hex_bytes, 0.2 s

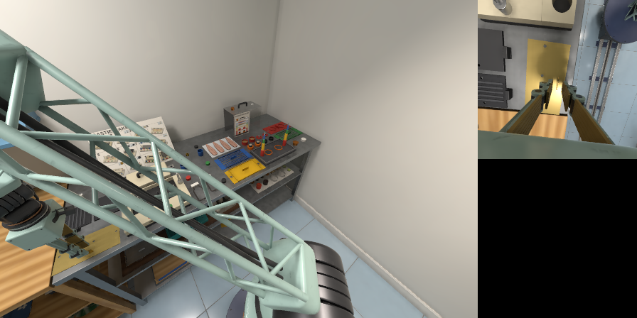R -635 687 256, -1 100 0, 53 0 -85, 26. Base. Camera 743, 0 64 76, 100 0 0

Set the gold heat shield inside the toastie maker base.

80180084E800800800E00800800800
